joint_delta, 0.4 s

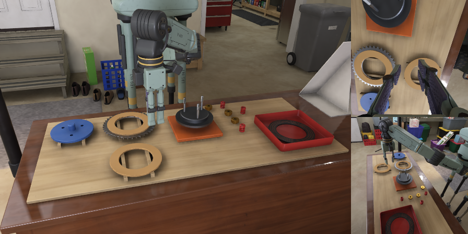R joints -12 116 84 46 74 113 -137, 824 -145 125, -1 0 -100, 99 14 -1, 40. Torso joints 603. Base. Camera 1520 -257 520, -84 21 -50, 24 97 1

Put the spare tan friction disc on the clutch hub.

R538452518543516443509500 B500500500
